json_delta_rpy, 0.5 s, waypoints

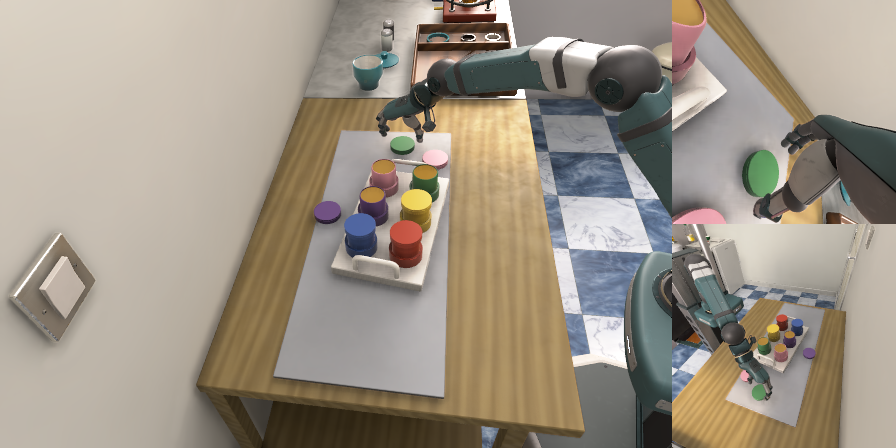R 692 -303 51, -3 -27 -96, 100 -10 0, 78, tips 15 0 124, 21 94 126, 4 93 126. Base. Camera 400 683 806, 32 -62 -72, -92 -37 -10

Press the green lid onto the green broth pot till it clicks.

{"arm": {"position": {"x": 0.5, "y": 0.7, "z": -16.2}, "thumb": {"thumb_x": 0.1, "thumb_y": -0.5, "thumb_z": 0.0}, "index": {"index_x": 0.1, "index_y": 0.0, "index_z": 0.0}, "middle": {"middle_x": 0.0, "middle_y": 0.3, "middle_z": 0.0}}, "base": {"forward": -0.1, "left": 0.0, "turn_left": 0.0}}
